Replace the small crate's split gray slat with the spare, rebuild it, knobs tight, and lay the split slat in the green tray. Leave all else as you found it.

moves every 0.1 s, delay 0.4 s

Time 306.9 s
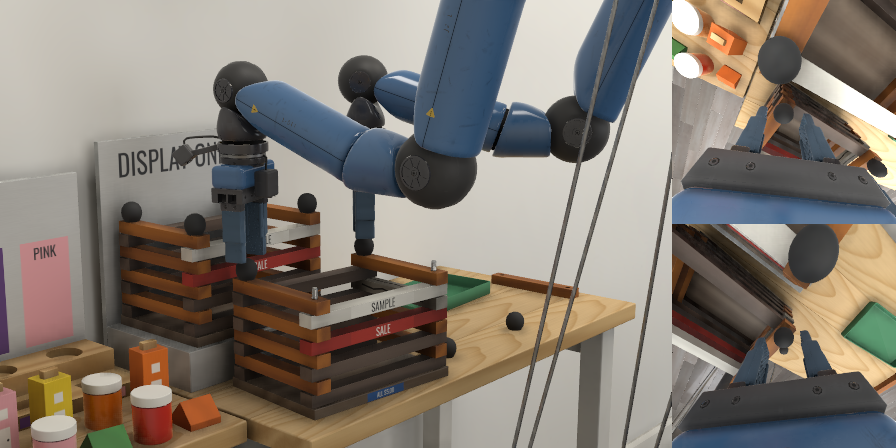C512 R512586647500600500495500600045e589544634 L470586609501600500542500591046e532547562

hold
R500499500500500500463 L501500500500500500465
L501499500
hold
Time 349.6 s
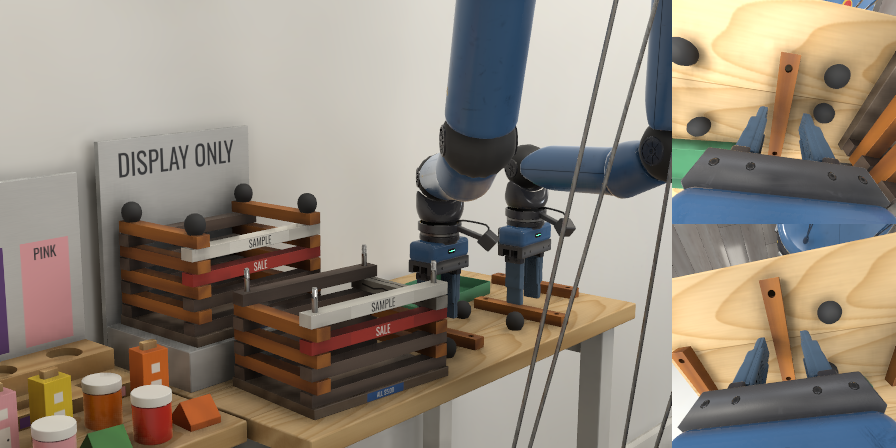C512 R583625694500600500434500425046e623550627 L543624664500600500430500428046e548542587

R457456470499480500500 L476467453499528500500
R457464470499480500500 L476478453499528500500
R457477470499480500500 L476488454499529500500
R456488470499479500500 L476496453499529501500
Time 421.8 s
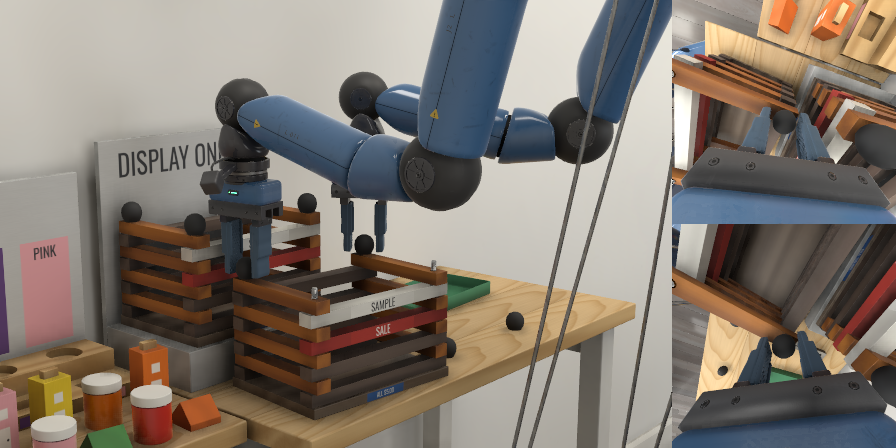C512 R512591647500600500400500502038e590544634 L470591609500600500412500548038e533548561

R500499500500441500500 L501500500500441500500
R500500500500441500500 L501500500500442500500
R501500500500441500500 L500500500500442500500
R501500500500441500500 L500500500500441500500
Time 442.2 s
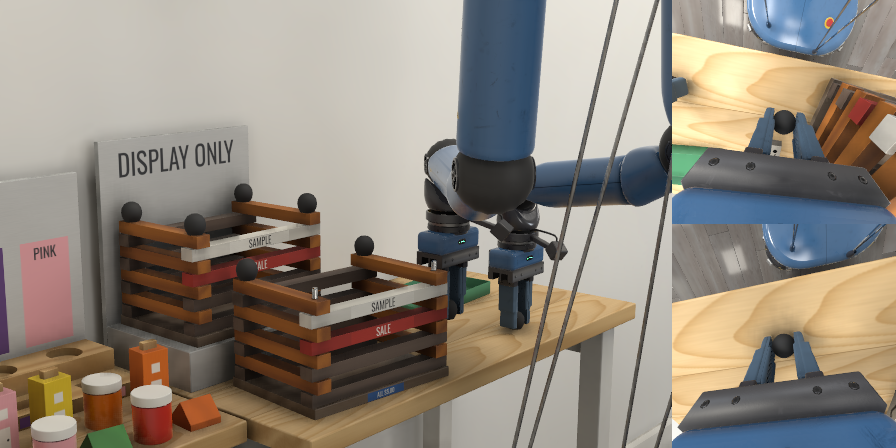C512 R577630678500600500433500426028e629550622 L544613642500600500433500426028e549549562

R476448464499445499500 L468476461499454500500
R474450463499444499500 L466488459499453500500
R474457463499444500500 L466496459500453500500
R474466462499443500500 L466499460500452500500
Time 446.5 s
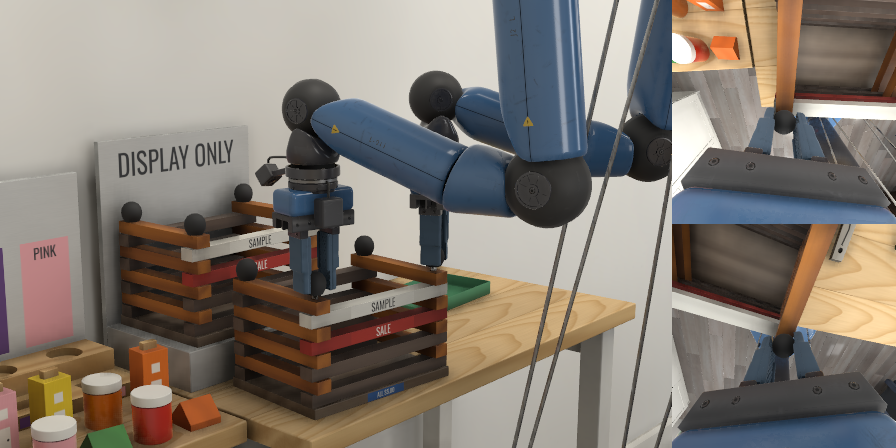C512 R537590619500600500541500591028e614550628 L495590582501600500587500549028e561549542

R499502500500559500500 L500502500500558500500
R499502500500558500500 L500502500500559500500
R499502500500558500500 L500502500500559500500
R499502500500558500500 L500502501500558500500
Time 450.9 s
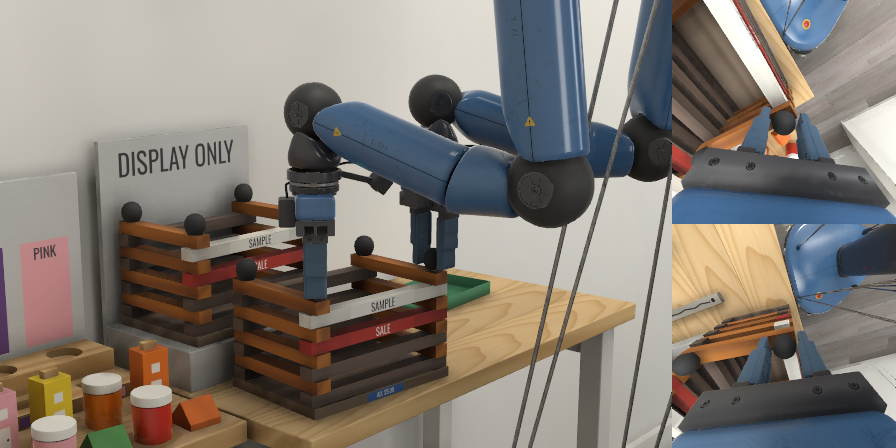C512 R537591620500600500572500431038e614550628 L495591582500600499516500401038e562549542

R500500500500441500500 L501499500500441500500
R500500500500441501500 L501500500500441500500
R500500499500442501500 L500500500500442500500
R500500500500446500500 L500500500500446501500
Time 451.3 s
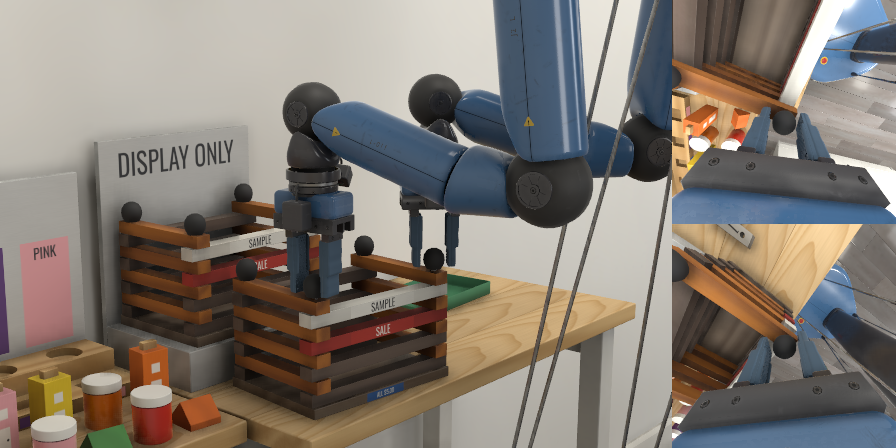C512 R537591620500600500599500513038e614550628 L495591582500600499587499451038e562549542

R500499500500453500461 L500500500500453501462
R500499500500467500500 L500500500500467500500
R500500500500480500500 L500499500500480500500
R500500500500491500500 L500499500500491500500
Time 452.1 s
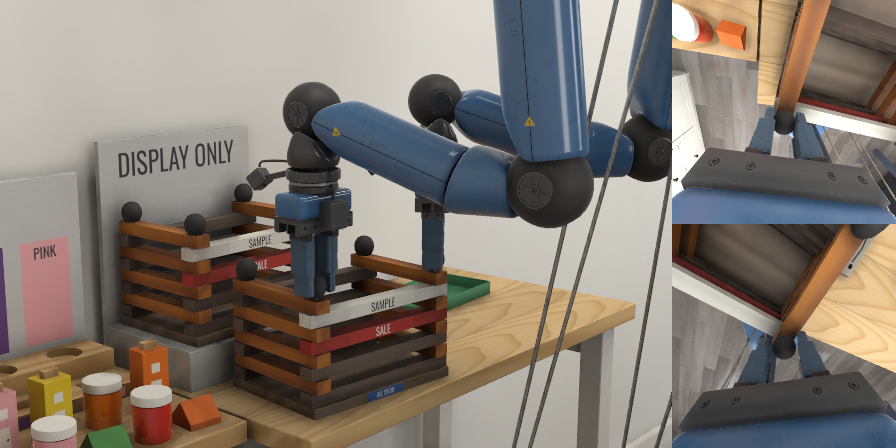C512 R536591620500600500512500599030e614550628 L495591582500600500568500573028e562549542

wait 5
R501500500500515500500 L500499500500515500500
R501500500500531500500 L500499500500531500500
R501500500500544500500 L500499500500544500500
R500500500500554500500 L500499500500553500500
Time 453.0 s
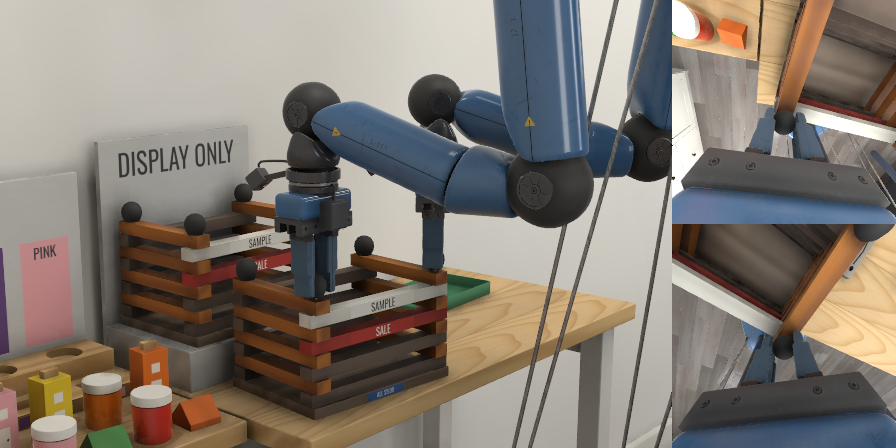C512 R536591620500600500511500599027e614550628 L495591582500600500568500573028e562549542

R500500499500558500500 L500499500500557500500
R500500499500558500500 L500499500500558500500
R500500499500558500500 L500499500500559500500
R500500499500558500500 L500499500500559500500
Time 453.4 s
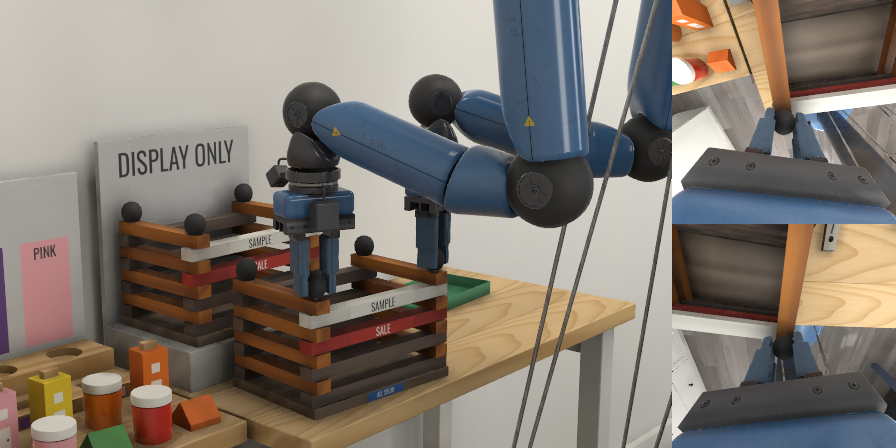C512 R537591620500600500559501581027e614550628 L495591582500600500596500530028e562549542

R499500499500558500500 L500499500500559500500
R499500499500558500500 L500499500500558500500
R499500499500559500500 L500499500500558500500
R499500499499559500500 L500499500500558500500
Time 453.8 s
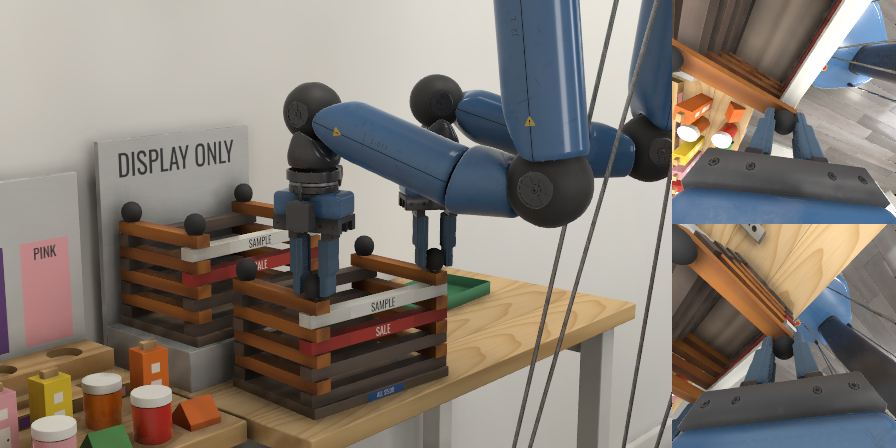C512 R537591620499600500600501505027e615550628 L495591582500600500583500445028e562549542

R498500499499558500500 L500499500500558500500
R498500499500558500500 L500499500500559500500
R498500500500559500500 L500499500500559500500
R498500500499559500500 L500499500500558500500
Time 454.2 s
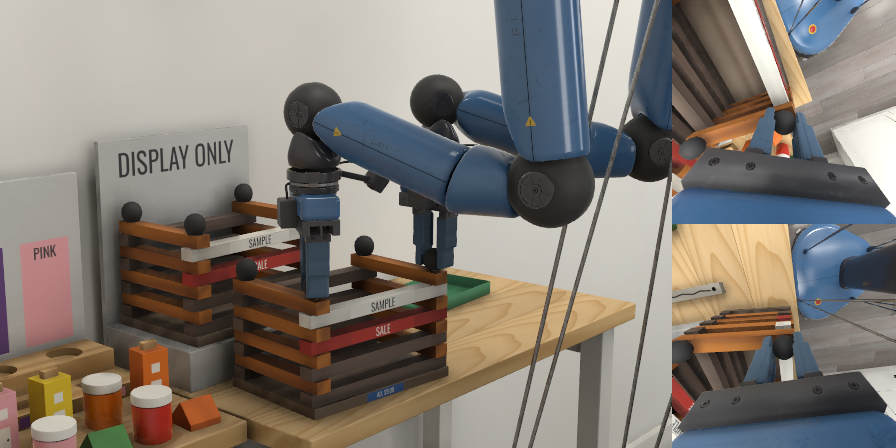C512 R537591620500600501567501426027e615550628 L495591582500600500510500400028e562549542

R498500500500558500500 L500499500500558500500
R498500500500558500500 L500499500500558500500
R498500501500559501500 L500499500500559500500
R498500501500559501500 L500499500500559500500
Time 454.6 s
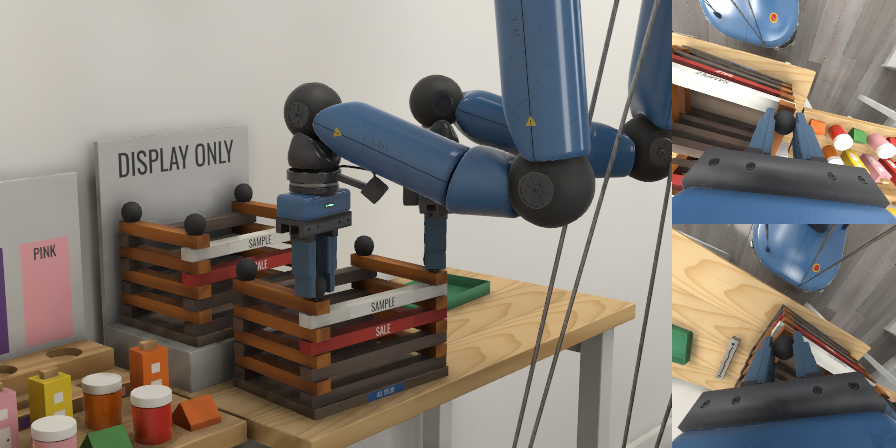C512 R537591620501600501485501401027e614550628 L495591582500600500429500430028e562549542

R498500501500558501500 L500499500500558500500
R499500501500558500500 L500499500500558500500
R499500501500559500500 L500499500500559500500
R499500501500559500500 L500499500500559500500
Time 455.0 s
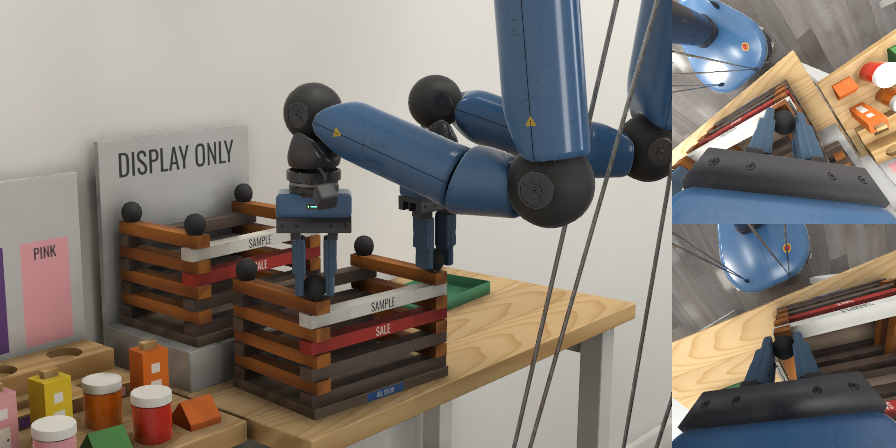C512 R537591619501600500414501449027e614550628 L495591582500600500401500511028e562549542

R500500501500558500500 L500499500500558500500
R500500501500556500500 L500499500500556500500
R500500501500549500500 L500499500500549500500
R500500501500537500510 L500499500500537500510
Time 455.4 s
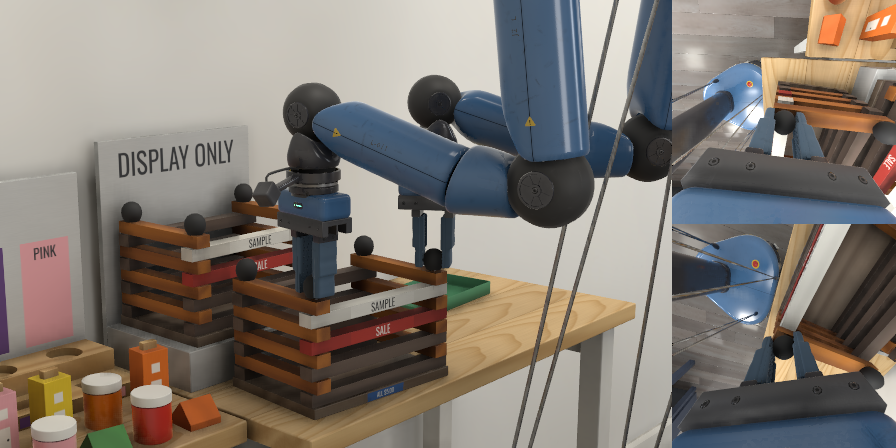C512 R537591619501600499406501535027e614550628 L495591582500600500446500584028e562549542

R501500500500515500500 L500499500500514500500
R501500500500493500500 L500499500500493500500
R501500500500473500500 L500499500500473500500
R501500500500458500500 L501499500500458500500
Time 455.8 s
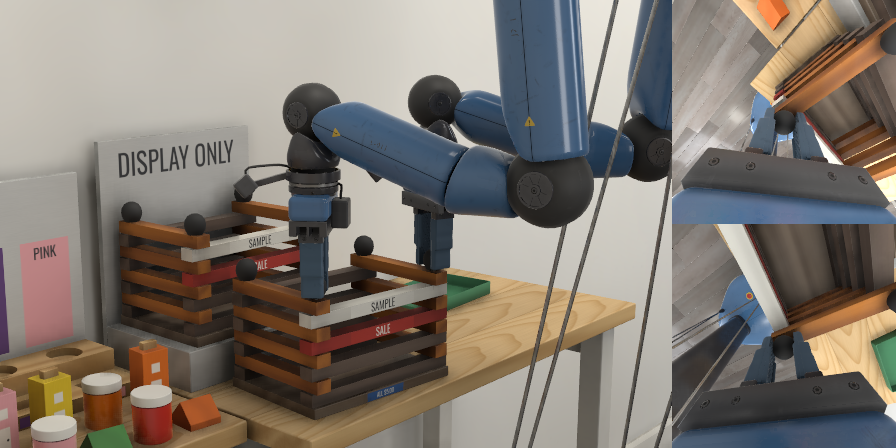C512 R536591619500600499458501591027e614550628 L495591582500600500521500598028e562549542

R500499500500448500500 L501499500500449500500
R500499500500443500500 L501500500500444500500
R500500500500442500500 L500500500500442500500
R500500500500441500500 L500500500500441500500
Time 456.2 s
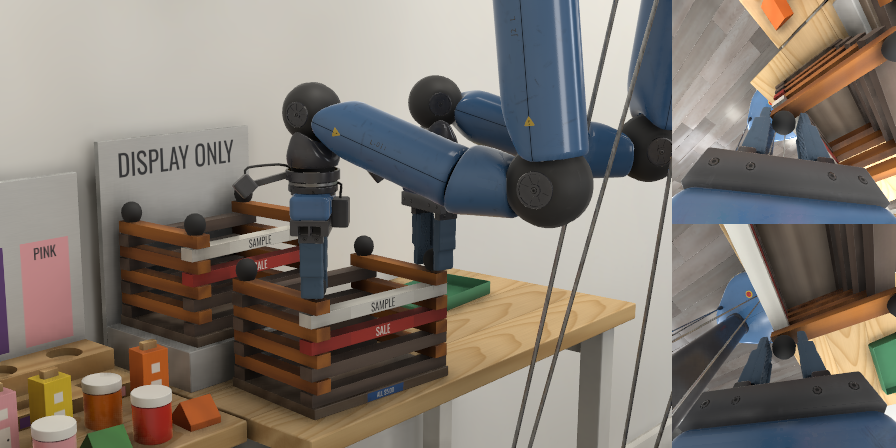C512 R537591620500600499441500581037e614550628 L495591582500600500501500600038e562549542

R500500500500441500500 L500500500500441500500
R500500500500441500500 L500500500500441500500
R500499500500441500500 L500500500500441500500
R500499500500442500500 L500500500500441500500
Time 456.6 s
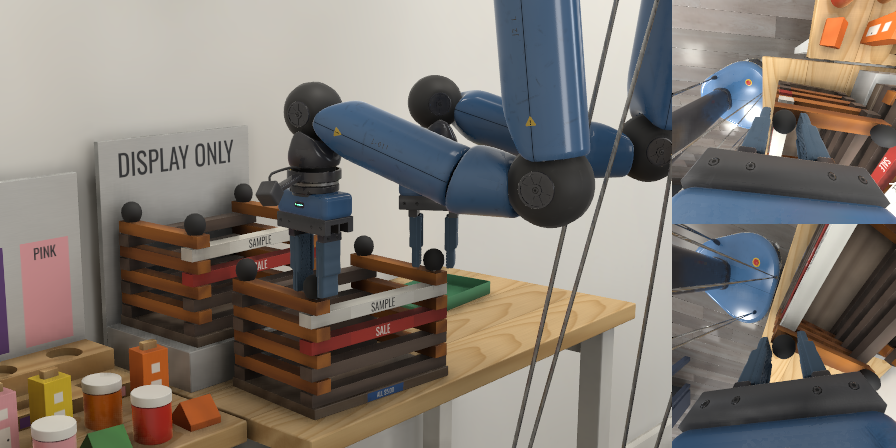C512 R537591620500600500400500509037e614550628 L495591582500600500425500566038e562549542

R500500500500442500500 L500500500500442500500
R500500500500441500500 L500500500500442500500
R500500500500441500500 L500499500500441500500
R500499500500441500500 L500499500500441500500
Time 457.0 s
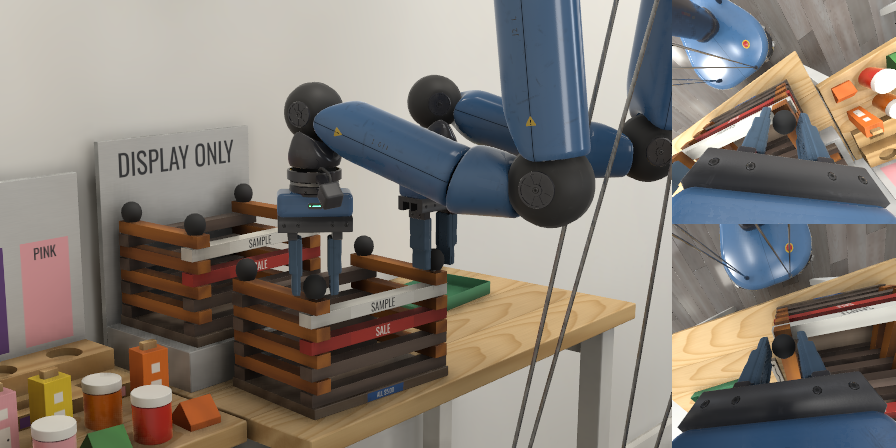C512 R537591620501600500431500427037e614550628 L495591582500600500402500483038e562549542

R500499500500441500500 L500500500500441500500
R500500500500442500500 L500500500500441500500
R500500500500442500500 L500500500500441500500
R500500500500441500500 L500500499500442500500
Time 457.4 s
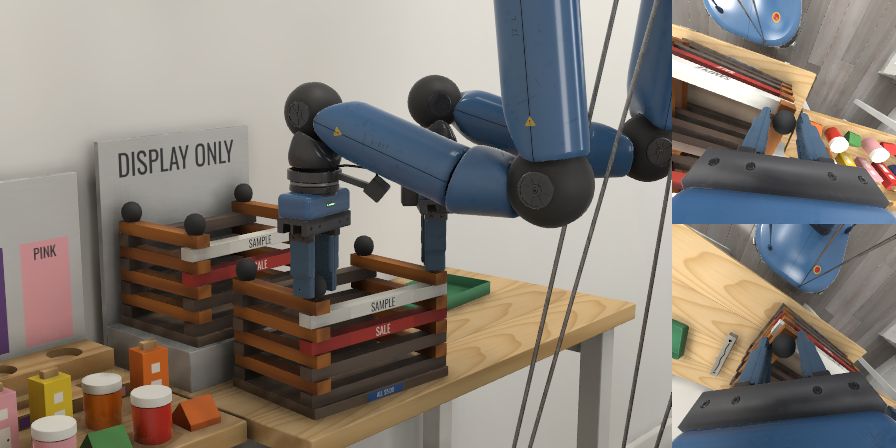C512 R537591620500600500514500401037e614550628 L495591582499600500452499412038e562549542

R500499500500441500500 L501500499500442500500
R500499500500441500500 L501499500500441500500
R500500499500441500500 L500499500500441500500
R500500499500441500500 L500500500500441500500
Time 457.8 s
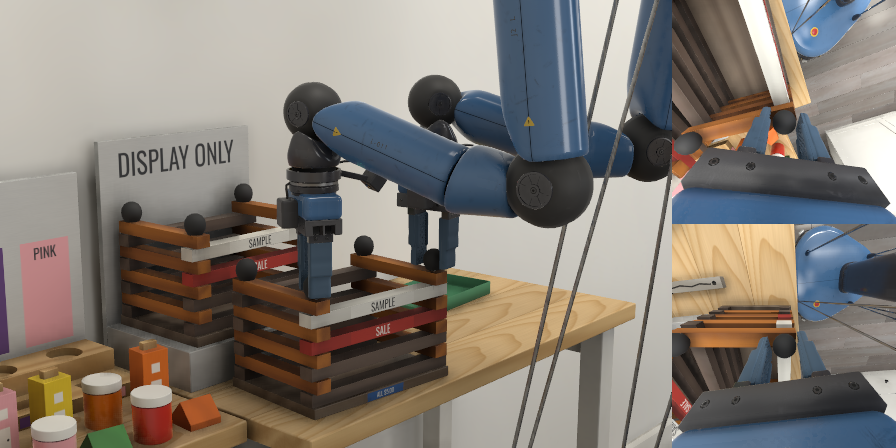C512 R537591620500600500586500448037e614550628 L495591582500600499538499408038e562549542

R500500500500441500500 L500500500500441501500
R500499500500442500500 L500500500500442501500
R501499500500447500500 L500500500500447500500
R501500500500453500462 L500500500500453500462
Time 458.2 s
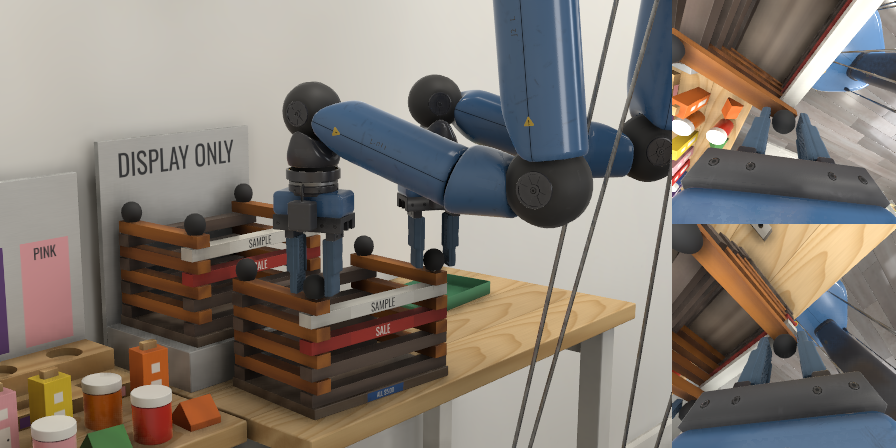C512 R537591619500600500594500535037e614550628 L495591582501600499596499472038e562549542

R500500500500466500500 L500499500500466500500
R500500500499480500500 L500499500500480500500
R500500500499491500500 L500500500500491500500
hold
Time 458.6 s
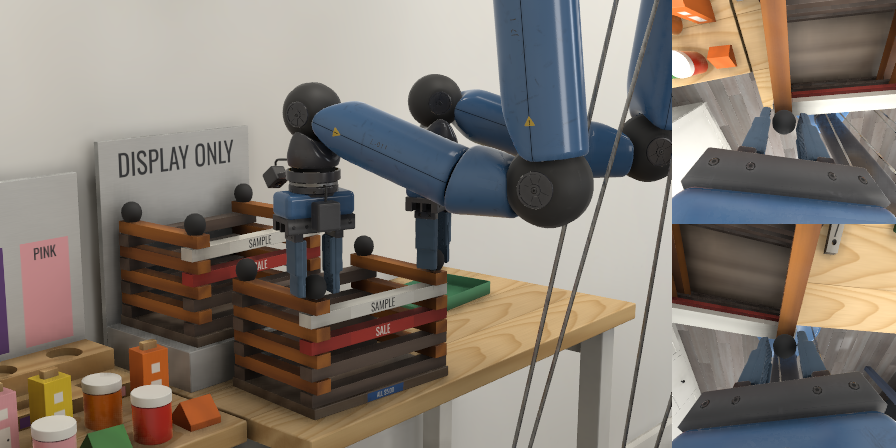C512 R537591619500600500537500593037e614550628 L495591582500600500585500553038e562549542

hold
hold
hold
hold
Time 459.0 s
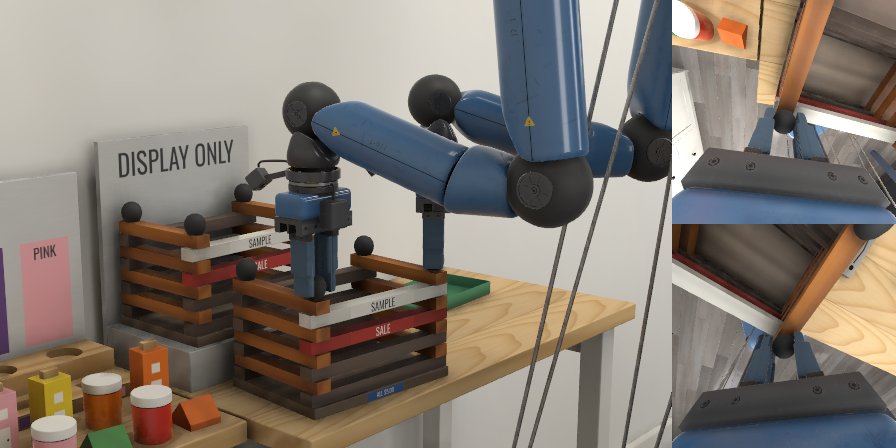C512 R537591620500600499510501599029e614550628 L495591582500600500568500573029e562549542

R500500500500515500500 L500500500500515500500
R500500500500531500500 L500500500500531500500
R500500500500544500500 L500500500500544500500
R500500500500553500500 L500500500500553500500
R500500500500557500500 L500500500500557500500
R500500500500558500500 L500500500500558500500
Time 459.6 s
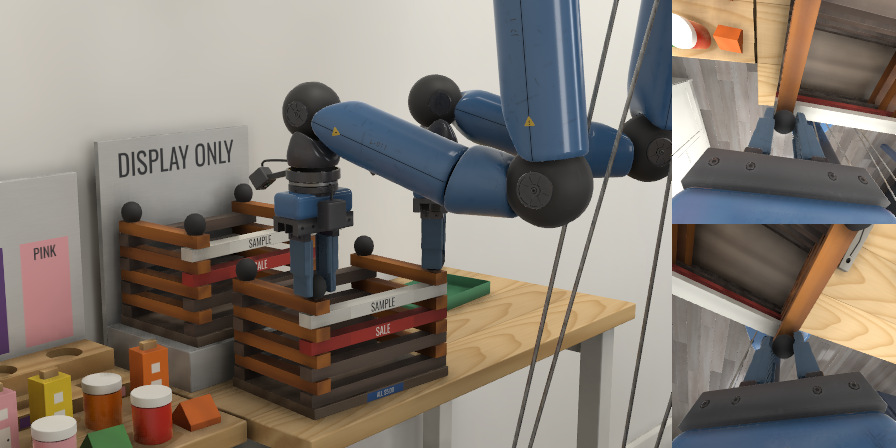C512 R537591620500600499526501596028e614550628 L495591582500600500579500562029e562549542

R500500500500559500500 L500500500500559500500
R500500500500559500500 L501500500500559500500
R499500499500558500500 L501500500500558500500
R499500499500558500500 L501500500500558500500
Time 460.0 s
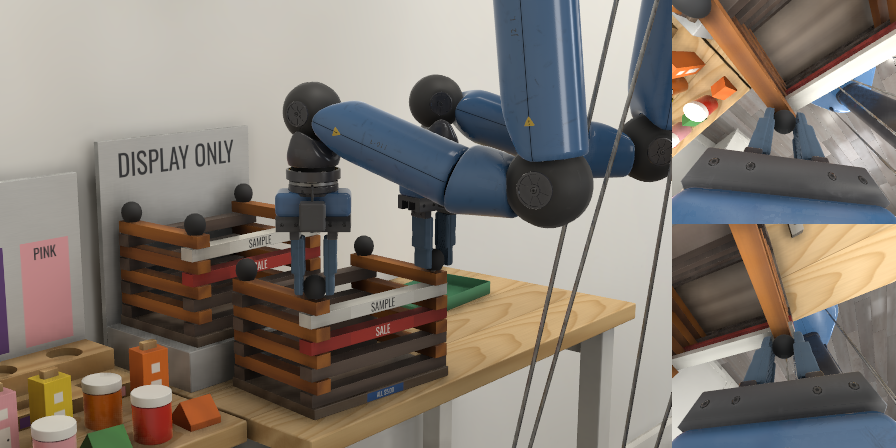C512 R537591620500600500582501558028e614550628 L495591582500600499600500497029e562549542

R499500500500558500500 L501500500500558499500
R499500500500558500500 L501500500500558499500
R499500500500559500500 L501500500500559499500
R499500500500559500500 L501500500500559499500
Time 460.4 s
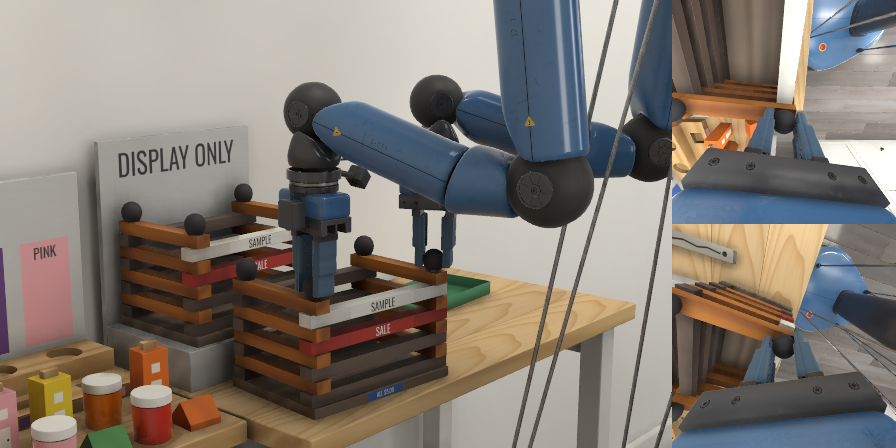C512 R537591620499600500593501462028e615550628 L495591582499600499552500414029e562549542

R499500500499558500500 L501500500500558499500
R499500500499558500500 L501500500500558500500
R499500500500559500500 L501500500500558500500
R499500500500559500500 L501500500500558499500
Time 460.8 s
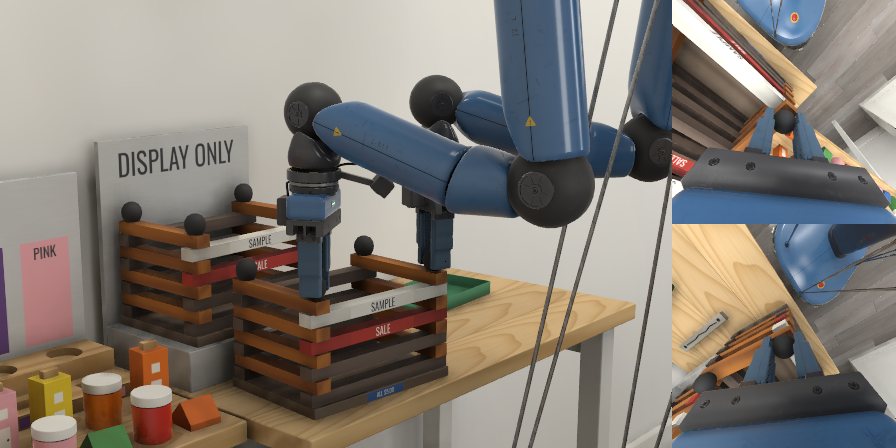C512 R537591620500600501529501404028e614550628 L495591582499600500466500406029e562549542

R499500500500558500500 L501500500500559500500
R499500500500558500500 L501500500500559500500
R499500500500559500500 L500500500500558500500
R499500500500559500500 L500500500500558500500
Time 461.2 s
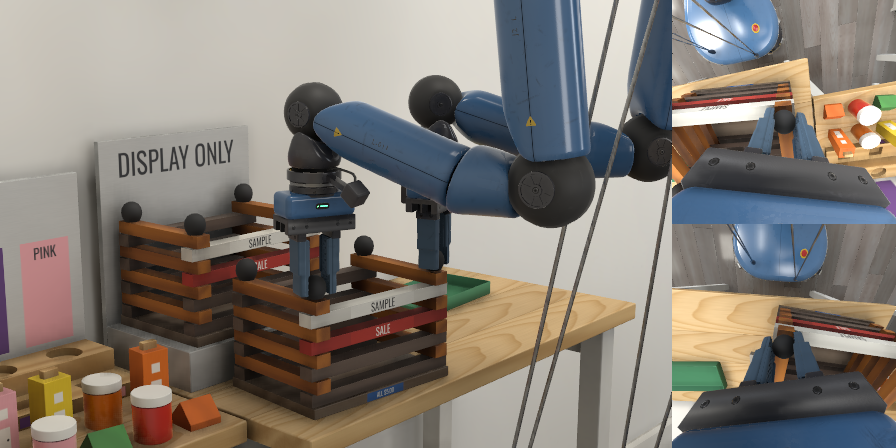C512 R537591620500600500444501417028e614550628 L495591582499600500406500467029e562549542

R499500500500558500500 L500500500500559500500
R499500500500558500500 L500500500500559500500
R500500500500559500500 L500500500500558500500
R500500500500557500500 L500500500500556500500
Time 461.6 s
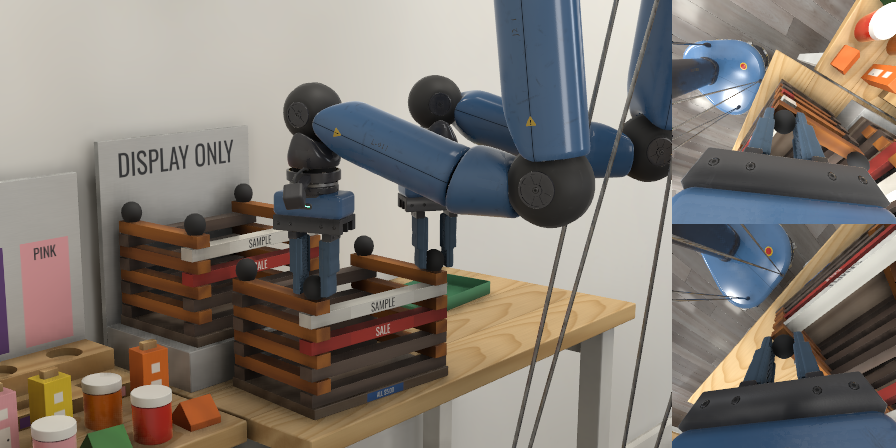C512 R537591619500600500400500491028e614550628 L495591582500600501415500552029e562549542

R500500500500548500500 L500500500500549500500
R500500500500536500510 L500500500500537500510
R500500500500515500500 L500500500500515500509
R500500500500493500500 L500500500500493500500
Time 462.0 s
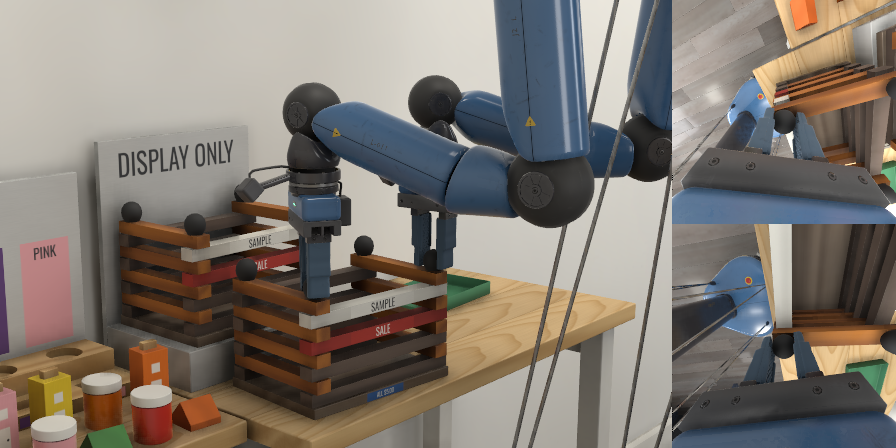C512 R537591620500600500430500572028e614550628 L495591582500600500486500599029e562549542

R500500500500473500500 L500500500500473500500
R500500500500459500500 L500500500500458500500
R500500500500449500500 L500500500500449500500
R500500500500444500500 L500500500500444500500
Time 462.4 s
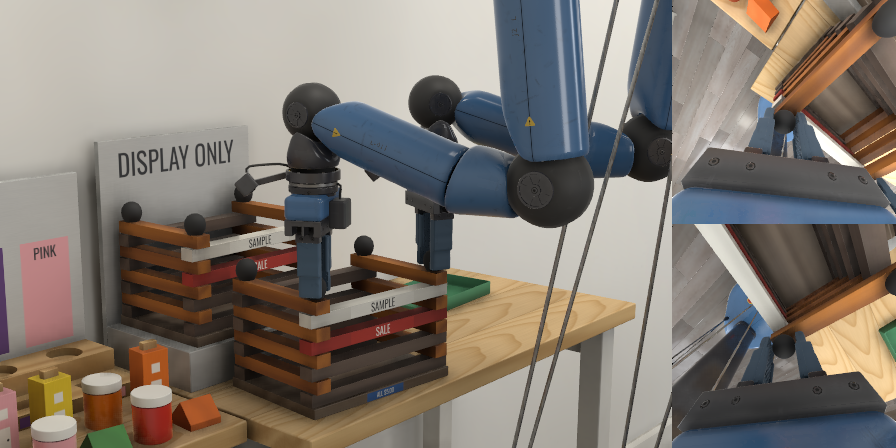C512 R537591620500600500463500593038e614550628 L495591582500600500526500597029e562549542

R500499500500442500500 L500500500500441500500
R500499500500441500500 L500500500500441500500
R500500500500441500500 L500500500500441500500
R500500500500441500500 L500500500500441500500
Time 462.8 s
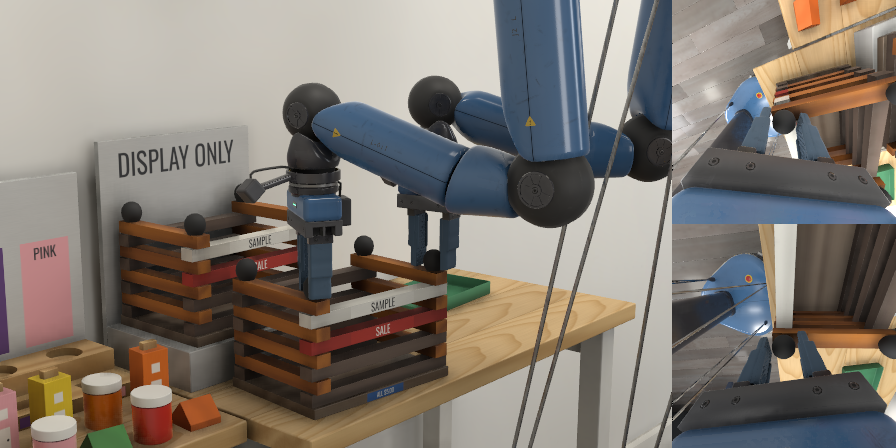C512 R537591620500600500420500560038e614550628 L495591582500600500472500596038e562549542

R500500500500441500500 L500500500500442500500
R500500500500441500500 L500500500500442500500
R501500500500441500500 L500499500500441500500
R501500500500441500500 L500499500500441500500
